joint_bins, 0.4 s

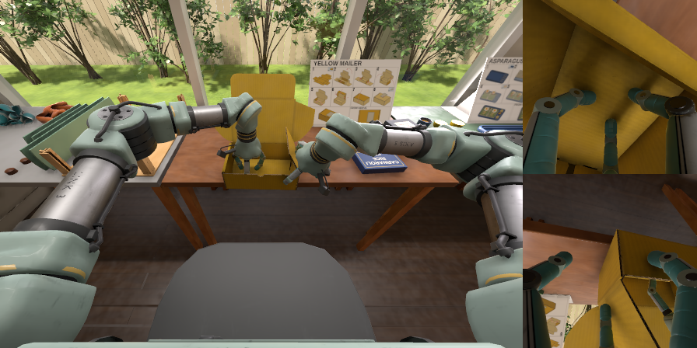R joints 89 40 -86 126 -149 100 162, 509 -129 825, 50 12 -86, 22 94 26, 106, tips 0 -63 147, 55 31 146, -53 22 147. L joints 93 13 -99 75 -116 99 88, 567 45 761, 2 1 -100, 54 84 2, 48, tips 0 36 146, 25 -15 144, -27 -14 145. Torso joints 187. Base. Head 0 46. Camera 102 -2 1224, 69 0 -72, 0 -100 0

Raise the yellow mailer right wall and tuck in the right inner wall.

129 117 127 113 139 135 124 203 128 128 128 128 128 128 125 132 128 128 128 128 128 128 128 128 104 128 128 128 128 128 128 128 128 128 128 128 128 128 128 128
